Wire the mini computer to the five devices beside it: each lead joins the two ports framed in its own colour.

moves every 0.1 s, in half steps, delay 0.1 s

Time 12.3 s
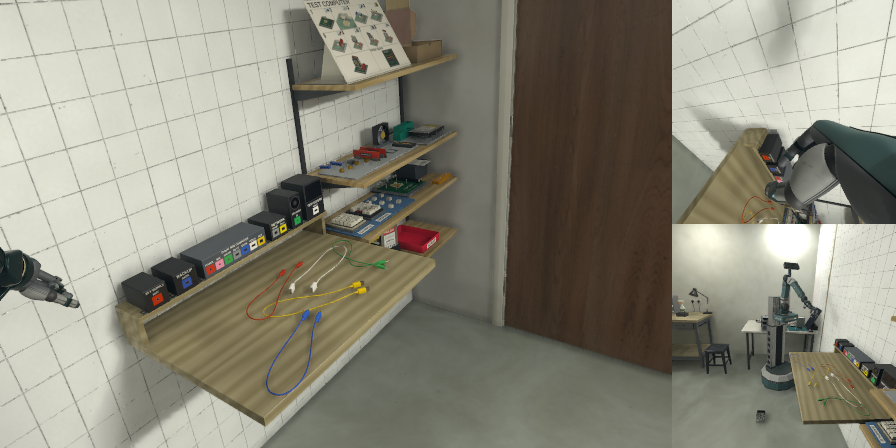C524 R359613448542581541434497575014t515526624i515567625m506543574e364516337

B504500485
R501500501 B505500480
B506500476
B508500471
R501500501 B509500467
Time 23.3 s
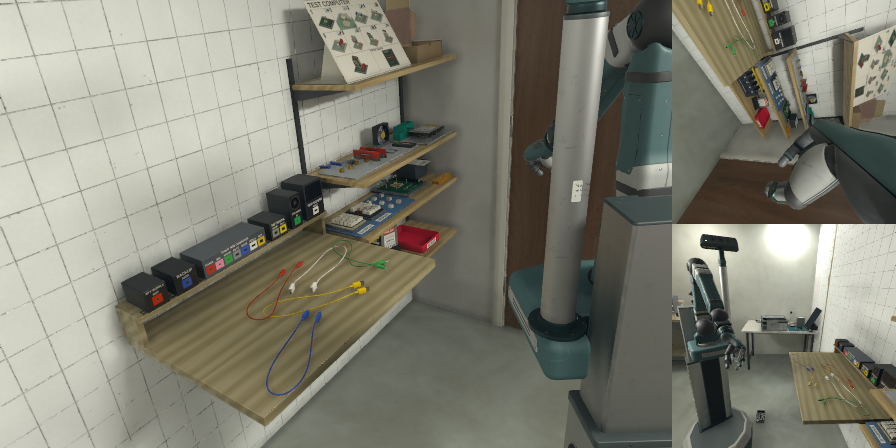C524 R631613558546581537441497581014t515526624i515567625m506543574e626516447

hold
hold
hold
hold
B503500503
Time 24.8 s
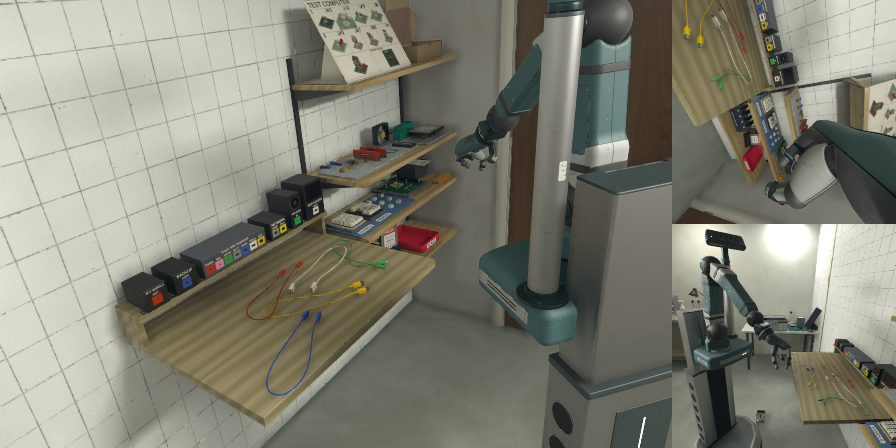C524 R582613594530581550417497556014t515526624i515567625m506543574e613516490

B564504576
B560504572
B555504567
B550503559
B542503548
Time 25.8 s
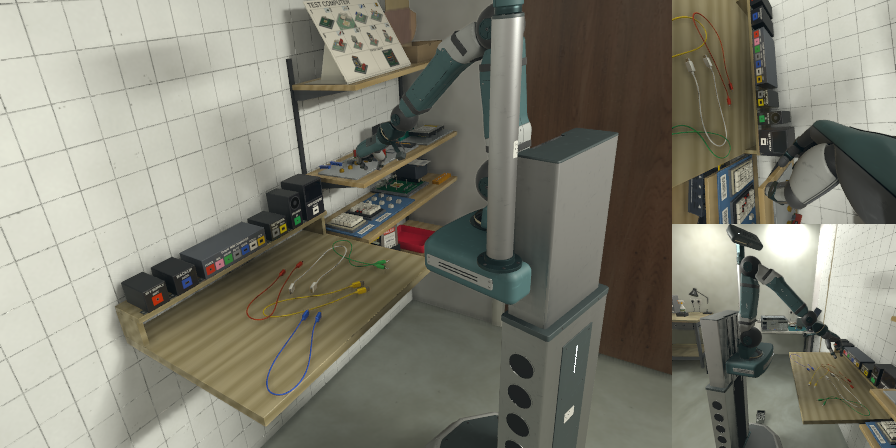C524 R517613612510581558402497521014t515526624i515567625m506543574e587516525

B501501514
B503501523
B504501529
B505501534
B506501540
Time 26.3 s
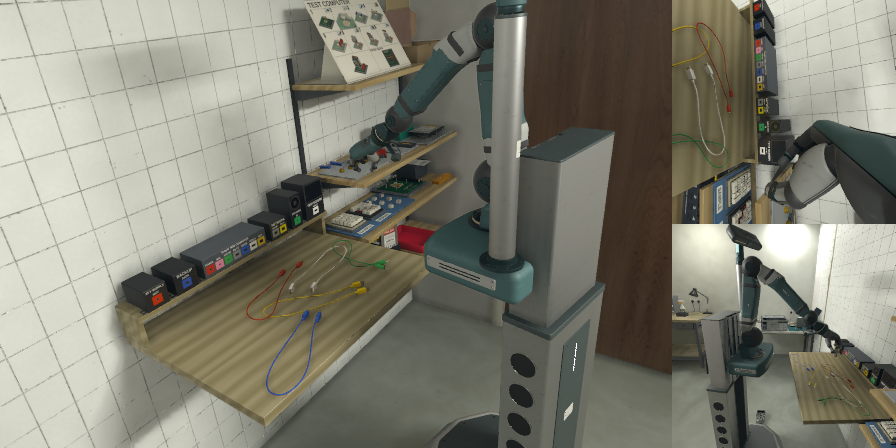C524 R509613607506581558401497514014t515526624i515567625m506543574e584516525

B507501545
R497500500 B507501551
B508501556
B509501562
B510502567
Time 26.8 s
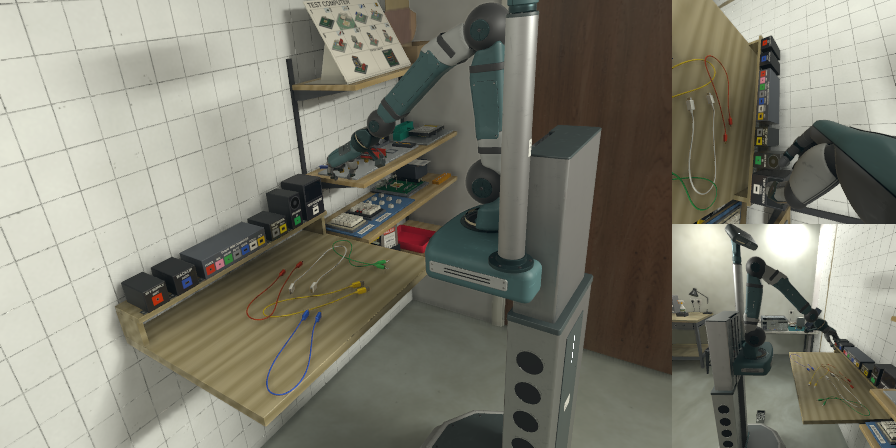C524 R489613590494581558400497495014t515526624i515567625m506543574e579516525

B510502570
B511502573
B511502576
B512502580
R500500497 B512502581
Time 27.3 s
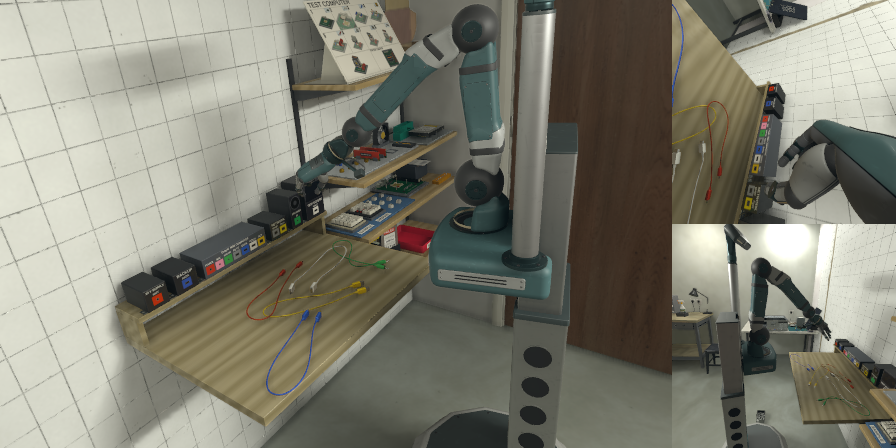C524 R467613561478581555406497467014t515526624i515567625m506543574e571516523

B512502582
B511502582
R500500500 B511502583
B511502583
B512502583
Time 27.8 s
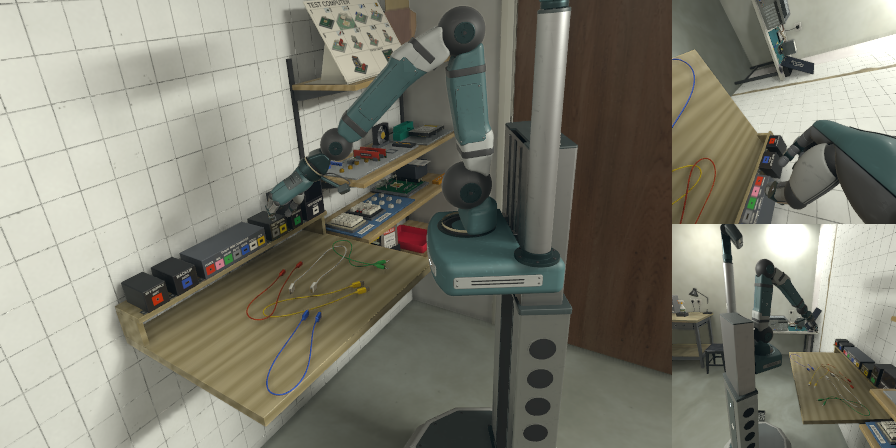C524 R453613522462581545421497439014t515526624i515567625m506543574e563516519

B512502581
B511502577
B510502573
B509502571
B509503568
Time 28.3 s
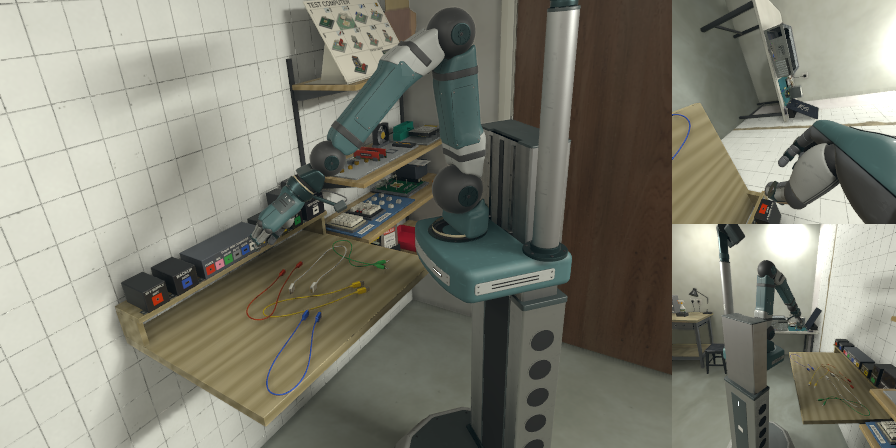C524 R451613483451581532442497419014t515526624i515567625m506543574e557516512

R500500500 B508503563
B508502556
B507502551
B506502546
R500500500 B504502540
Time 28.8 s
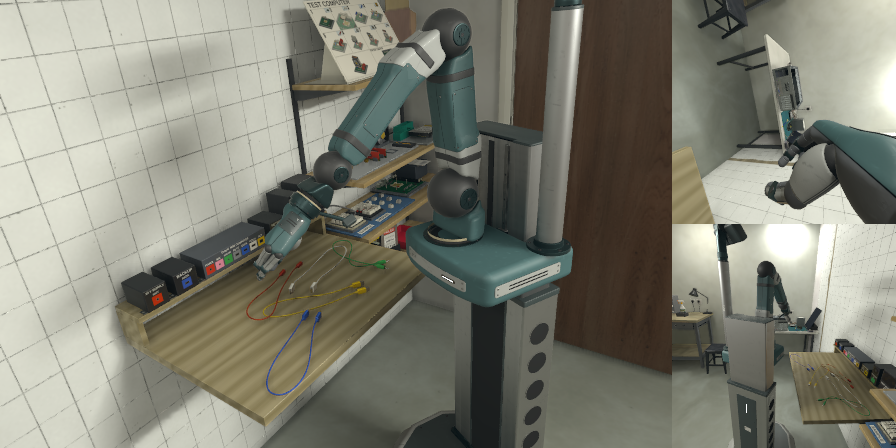C524 R457613454445581520461497408014t515526624i515567625m506543574e554516507

B503502534
B502502528
B502502522
R499500501 B501502515
B500502508
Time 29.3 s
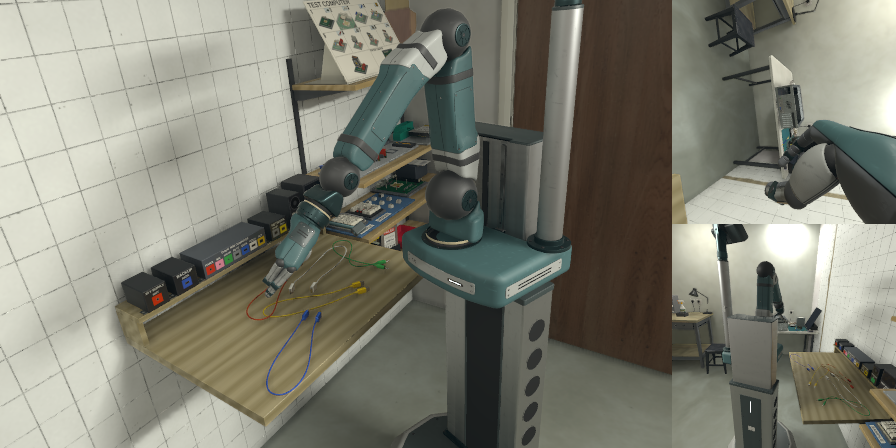C524 R462613442443581514471497404014t515526624i515567625m506543574e554516504

hold
hold
hold
hold
hold
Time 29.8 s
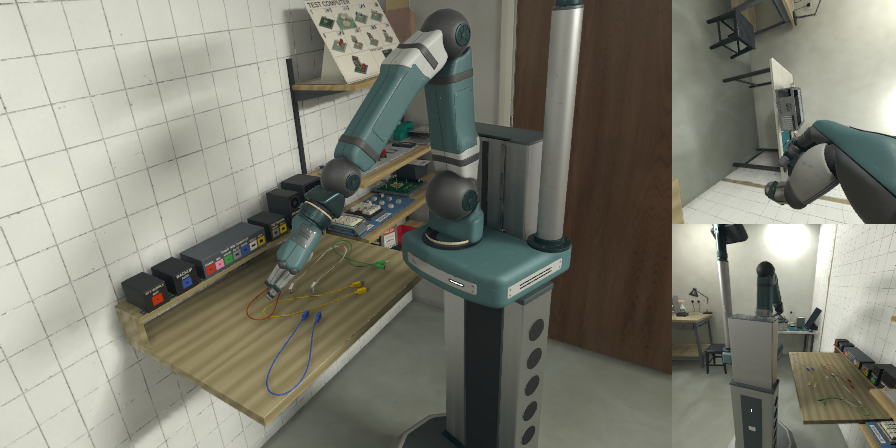C524 R462613441443581514472497404014t515526624i515567625m506543574e554516504

hold
R496508520500506500500 B500500500
R488516543500510500500
R480524565500516500500
R475530579500522500500
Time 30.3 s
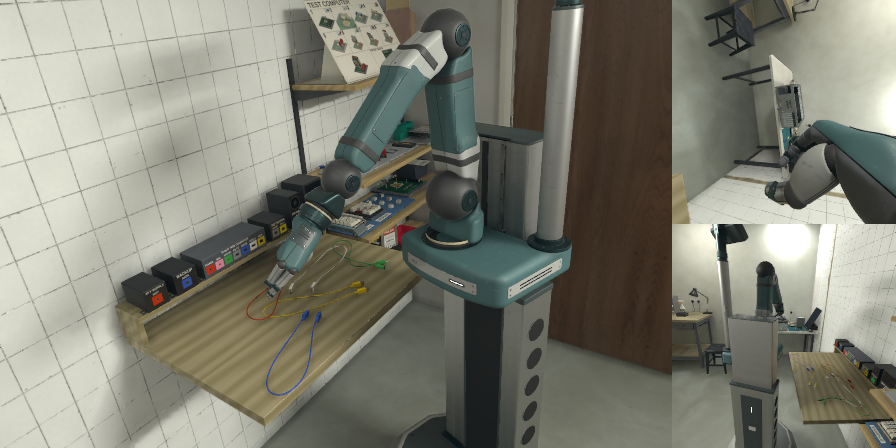C524 R461615447444581517467497406014t515526624i515567625m506543574e554516505

R473534591500524500500
R470536597500526500500
R469536601500526500500
R469536601501526501500
R469536601501528501500
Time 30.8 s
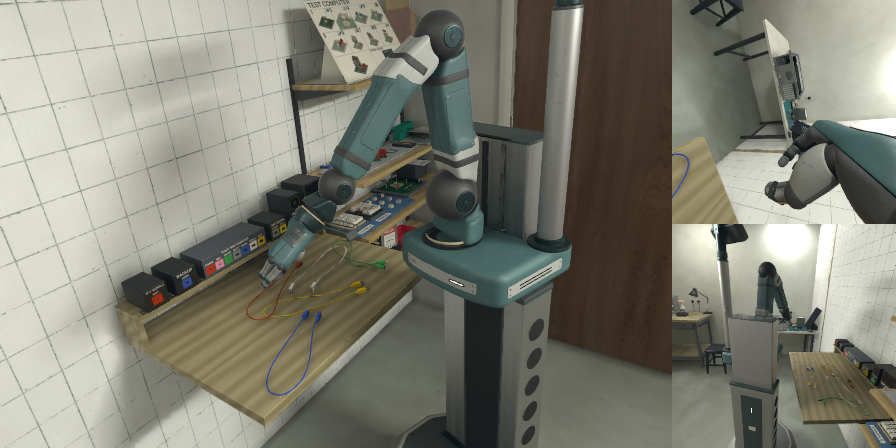C524 R454625471449581529446496416014t515526624i515567625m506543574e549516504

R468538603501528499500
R469538604501528499500
R471536605501528501500
R472536604501526501500
R475536604501526501500
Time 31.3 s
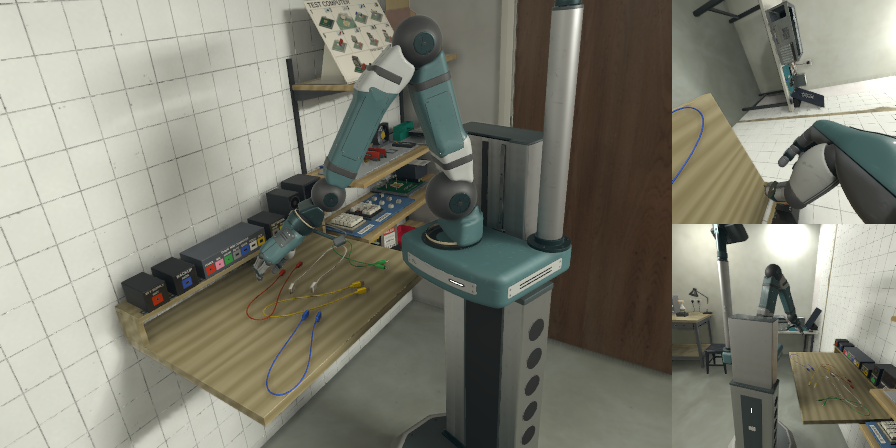C524 R447635498458581540427496432014t515526624i515567625m506543574e536518505

R479538605500526500500
R481538606500526500500
R484538606500526500500
R488538607501526501500
R489536605501524501500
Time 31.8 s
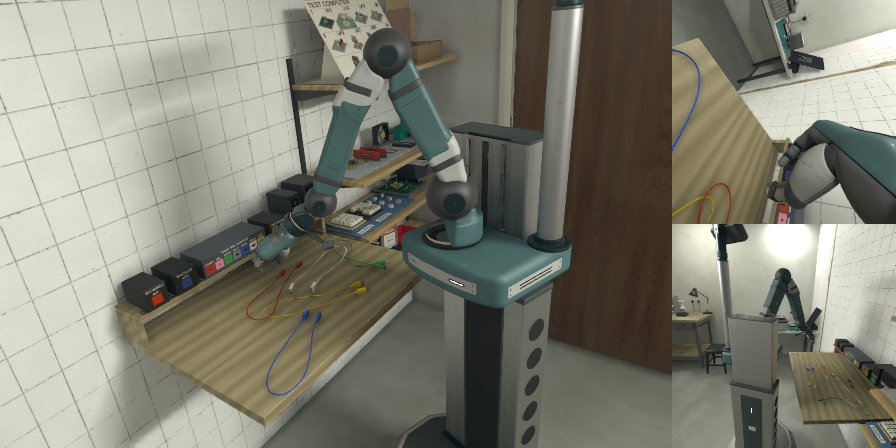C524 R442646527470582550412496453014t515526624i515567625m506543574e521523512

R491538607501524499500
R491538607501524499500
R491538607501522501500
R492538605501522501500
R494538607500522500500
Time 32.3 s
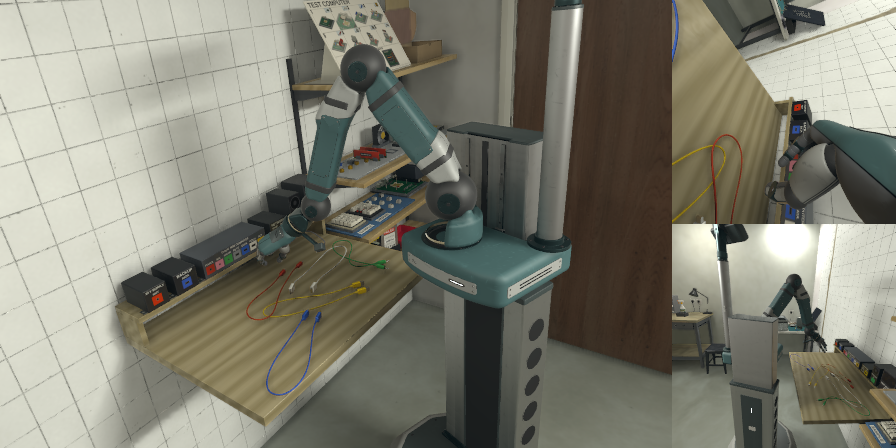C524 R440655552480582554404496471014t515526624i515567625m506543574e510532524

R494540604500520500500
R492542602500518500500
R492548600500518500500
R492556594500516500500
R492562578501512501500
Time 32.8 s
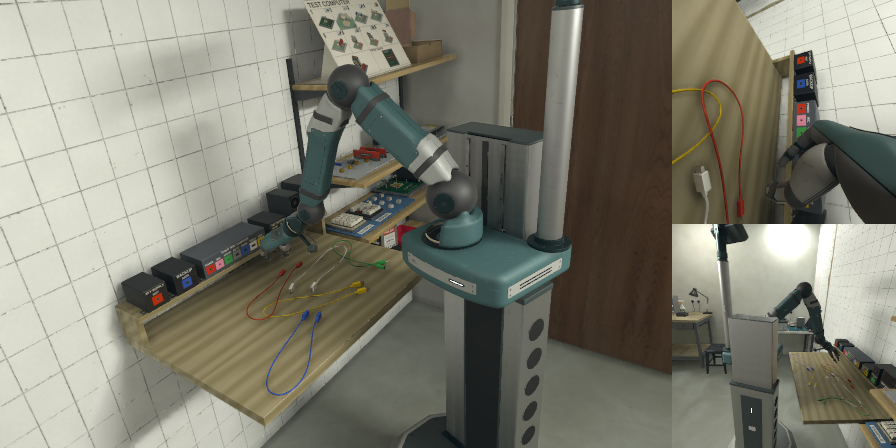C524 R438669581492582557401497490014t515526624i515567625m506543574e502544539

R492564560501508501500
R494558546500506500500
R494544534500504500500
R497524519
R500508506
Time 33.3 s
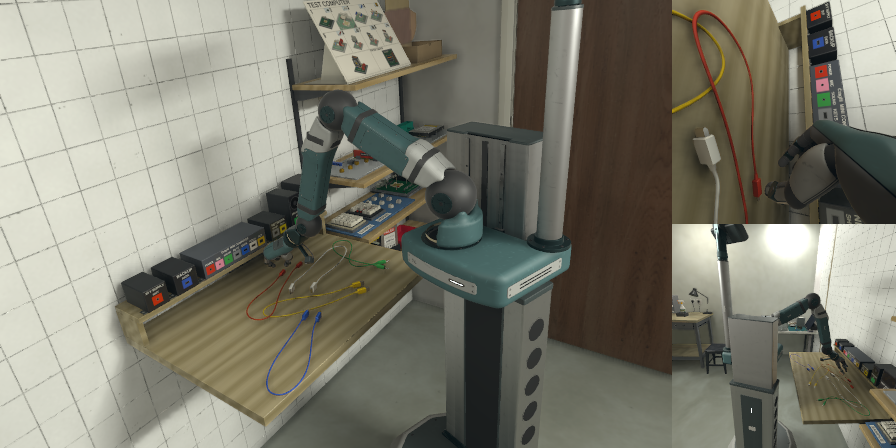C524 R436682592495582557400497496014t515526624i515567625m506543574e496556547

hold
R500498500500500500500
R500500503
R501506514500504500500
R502514528499506501500
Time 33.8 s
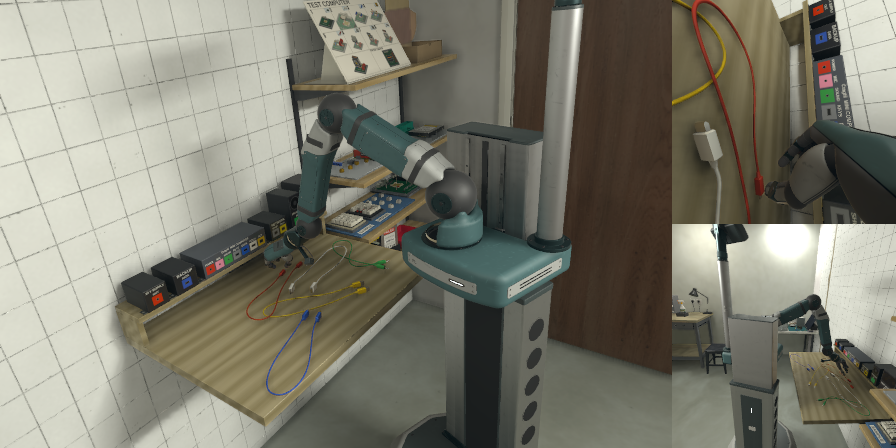C524 R436682593495582557400497497014t515526624i515567625m506543574e496557548

R501524535499506501500
R499530534500506500500
R499530523500504500500
R498528511
R496526504
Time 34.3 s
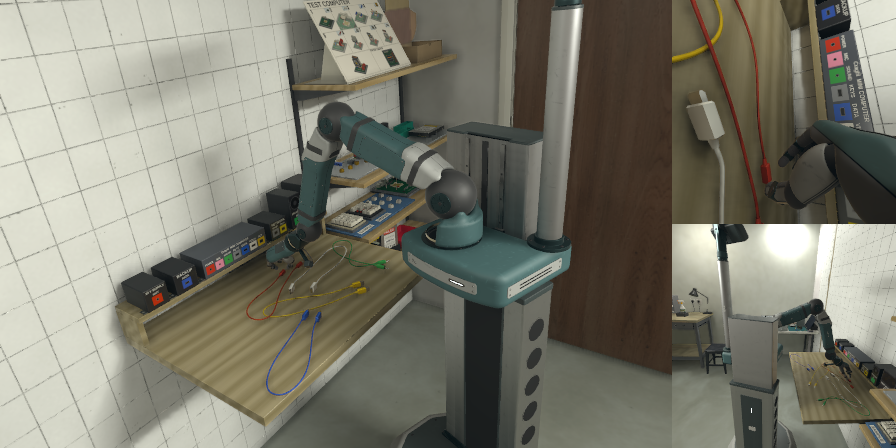C524 R436689600498582557400496501014t515526624i515567625m506543574e495565552

R496520502
R497510500
R500504500
Rt501506500i500496500
hold
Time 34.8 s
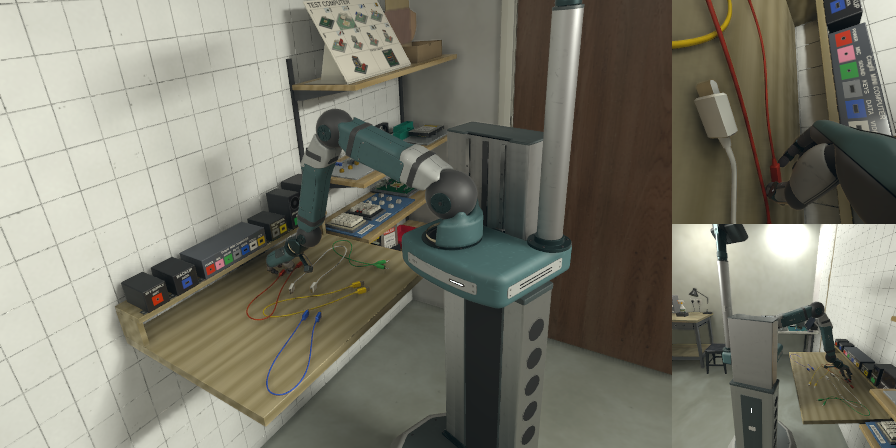C524 R436692601497582557400496501014t514526624i515567625m506543574e494567553

Rt501506500i500496500
Rt501506500i500496500
Rt502505500i500496500
Rt502506500i500496500
Rt502506500i500495500
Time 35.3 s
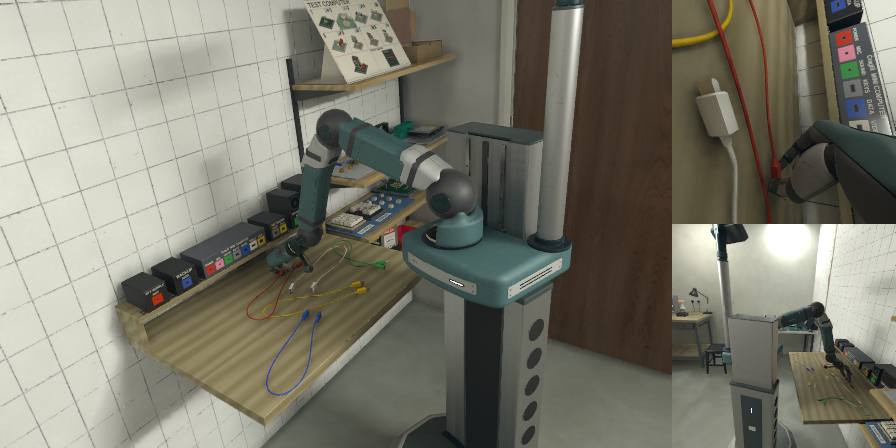C524 R436692601498582557400496501005t513533625i515561625m506543574e494567553

Rt502507499i501495500
Rt502505498i500497499
Rt502508497i501493497m500500497
Rt503511496i502490496
Rm500500497
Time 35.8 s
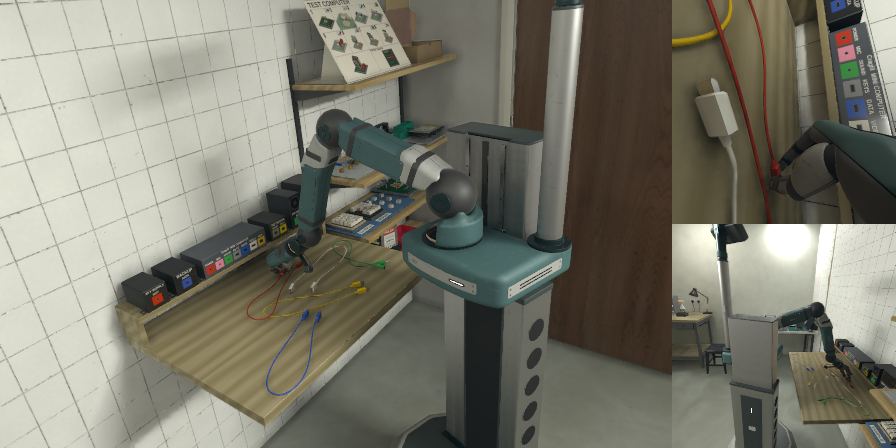C524 R436692601497582557400496501000t514536624i516559625m506544572e494567553

Rm500500497
Rt502510497m500500497
Rm500500497
hold
R500502497507494498500t502508498i501492498m500500497
R501502496515488498500t502507498i501493498m500500497
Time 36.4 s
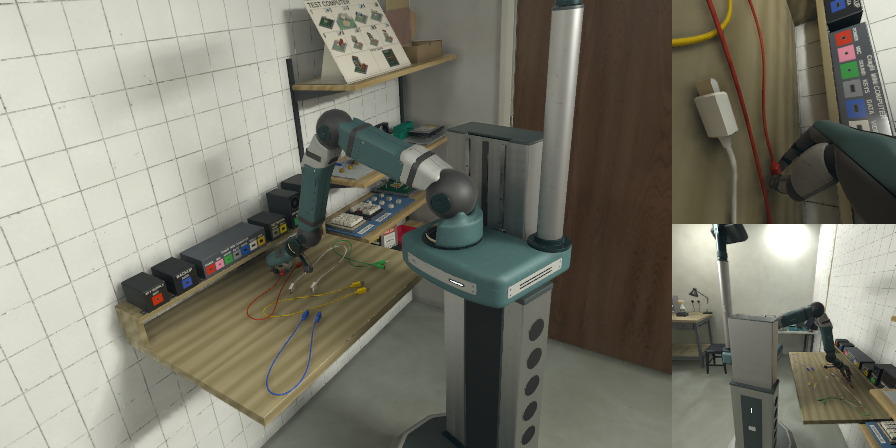C524 R435692601497581559400496499000t514536624i516558625m507544567e493567553

R502504494523484499500i501494498m500500497
R502504494525484498500t501506498m500501498
R501504496523486499500i501495499
R500504497517488499500
R501502499510494498500t501505499m500500501
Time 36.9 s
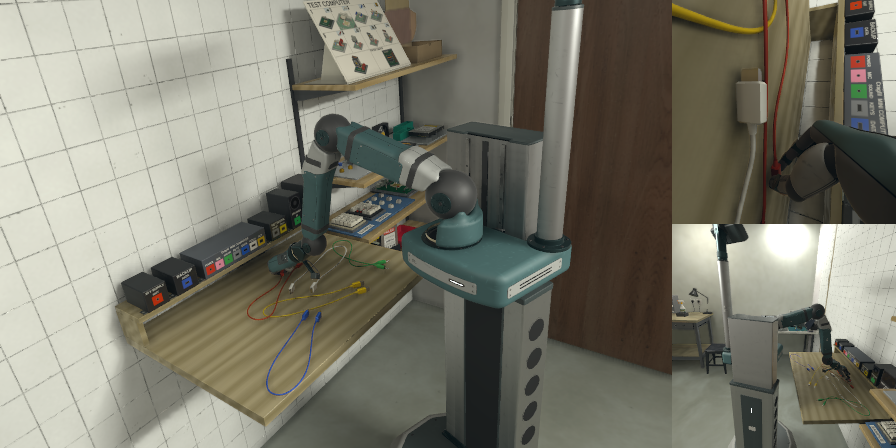C524 R436693600489568573401499486001t514536624i516559626m507545564e492570553

hold
hold
R509474492t501507498i501493497
R516446482501498499500t501511497i502488496
R503432460501492496500t501513496i502488495m500500499
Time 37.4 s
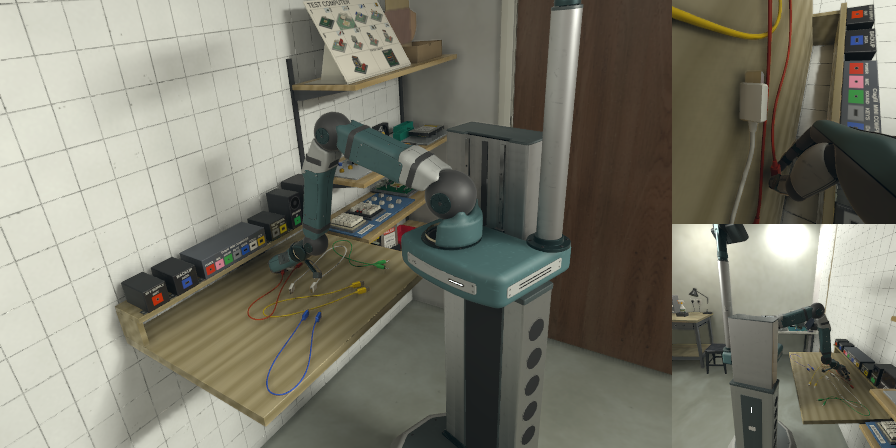C524 R438685598488567574401501483000t514536624i516558625m507545565e494565551

R485436441501486493500t501511496i501489496m500500498
R465450431502480491500t502513496i502488496
R450464424504478493500t502511497i501490497
R443474420502476494500t502510497i501491497
R440478420502476494500t502506498i500495498
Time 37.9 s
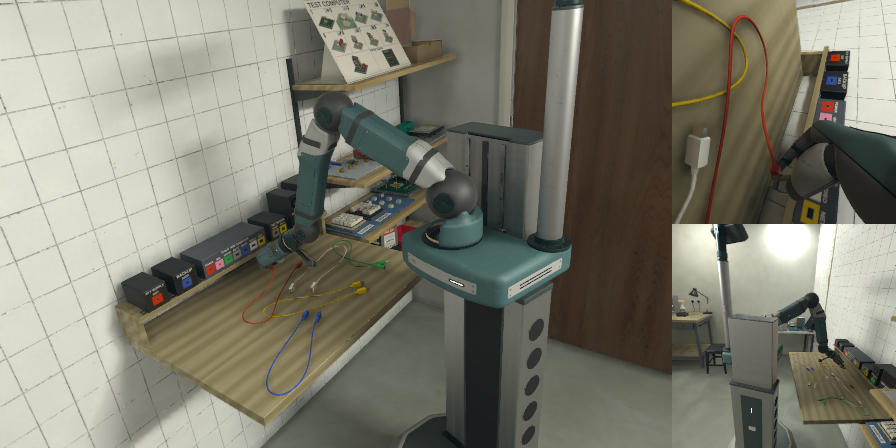C524 R426674578478566572407508465000t513536624i516558625m507545563e494553539

R438480419501476493500
R438482416502476491500
R435484416502476494500m500500501
R435486416502478494500
R436486419502478494500
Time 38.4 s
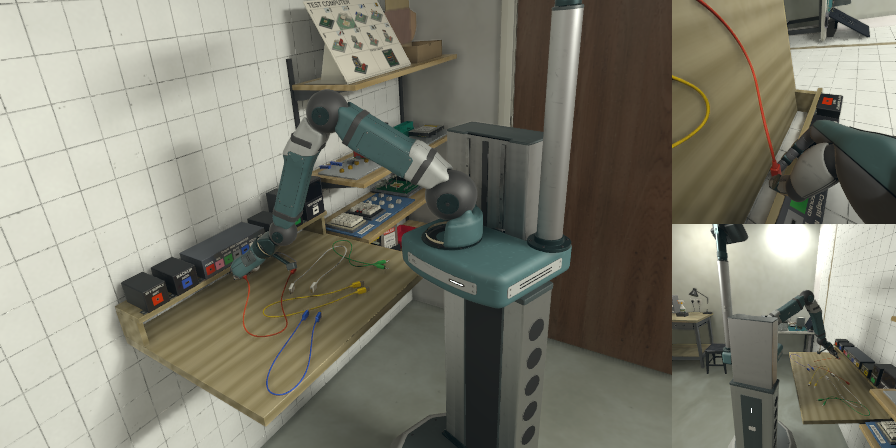C524 R410670559469566569416514448001t514536624i516558625m507545564e490551527

R434486418502478494500
R435486416504478496500
R434486418504478496500
R434486420505480494500i501494498
R434488420504480493500
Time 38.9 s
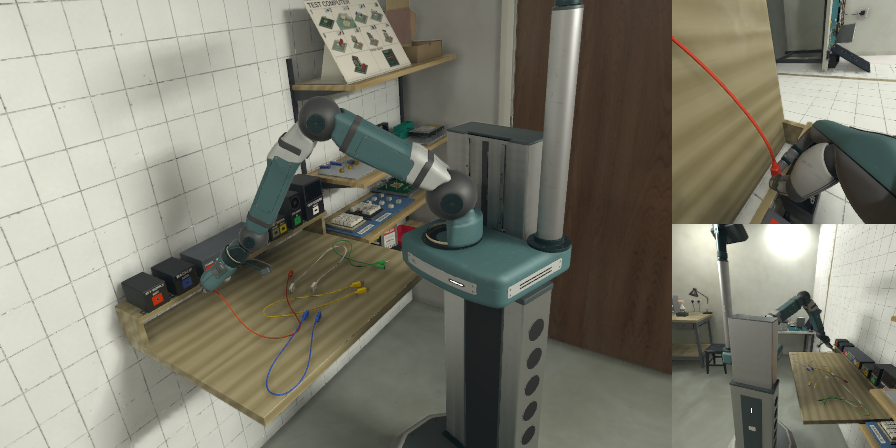C524 R391666535459565564430522432001t514536624i516558625m507545564e486554517

R433488419504482496500t501507498i501492498
R433486422504482496500i501493498
R438488434504484496500t501508498i501492498m500500499
R445490451504488496500t501510498i502490497
R456494480t502511497i502489496
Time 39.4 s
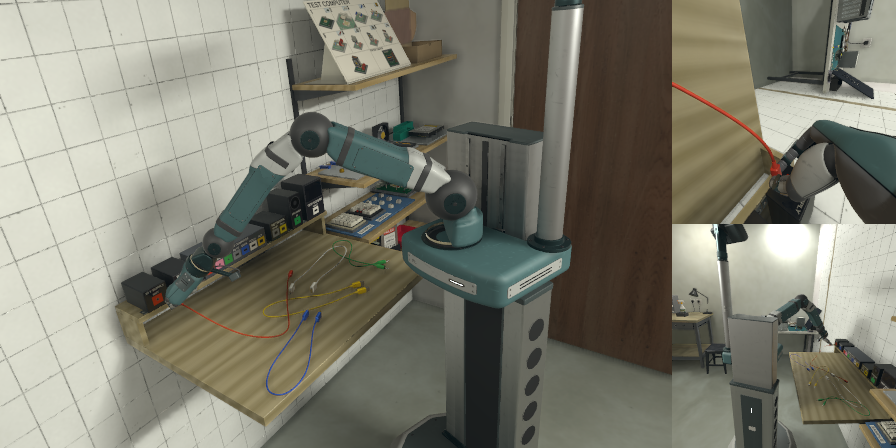C524 R375663520453565560441528424001t513536624i516558625m507545564e481561509

R466498502501498499500t502513496i502488496
R479500508t502511496i501490496
R490498505t502507498i501494498
Rt502506498i501495498
R500500500
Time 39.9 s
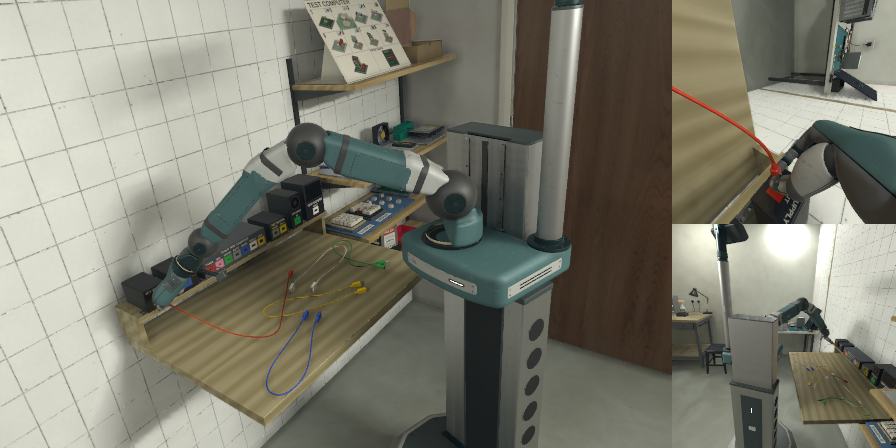C524 R370663521453565560441529424001t514536624i516558625m507545563e479565509

Rm500500501
hold
R500500500499500499500
R495498503495504490500
R488496505493508481500
R489496506495506485500
R492498506497504495500
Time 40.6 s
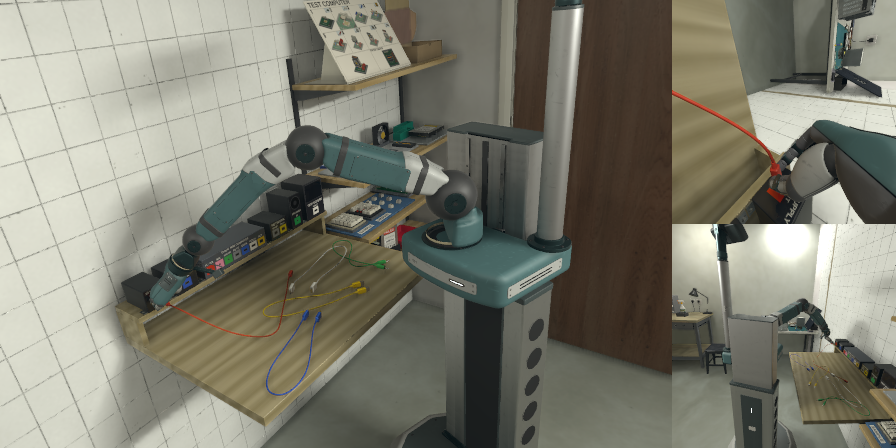C524 R369663521461570560441531425001t514536624i516558625m507545564e478568510

R492498506
R491498508
R492500506
R495500506500500500500
hold
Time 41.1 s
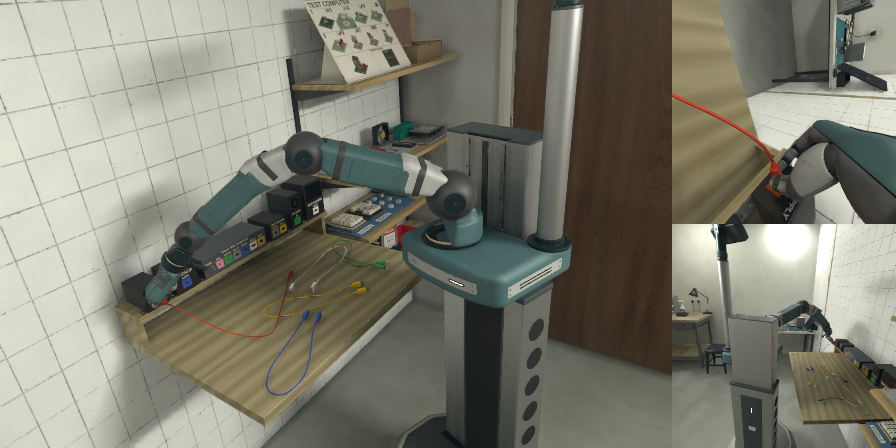C524 R367663523463571560441531426001t514536624i516558625m507545564e477570510

hold
R499500501i500493498
Rt501508498i501492498m500500499
Rt501510497i501490497
Rt501511497i502489496
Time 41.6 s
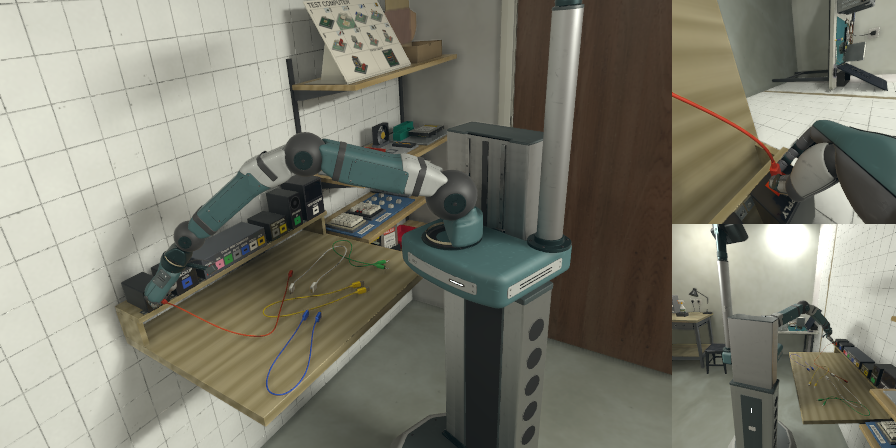C524 R367663523463571560441532426001t514536624i516558625m507545564e477570510

Rt501515495i502485494
Rt503526489i505475488m500500501
Rt504533484i506470483
R499500504i506470483m500501500
R498500506t504526489i505475488m500501499
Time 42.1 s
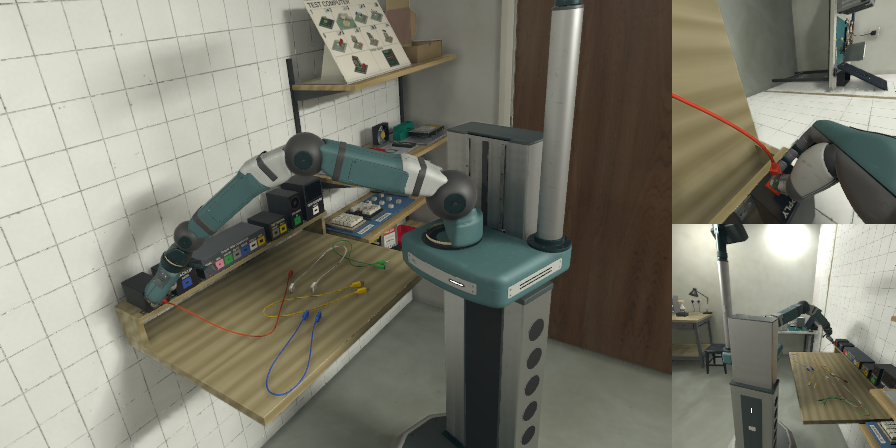C524 R367663523463571560440532426000t514537624i516557624m507545564e477570511

R492500509500502500500t503520492i503482492m500501498
R487500512t504523490i503479490
R484498515t504526488i504475488
R483500517500502500500t504529487i503472486m500499500
Rt505531485i503469482
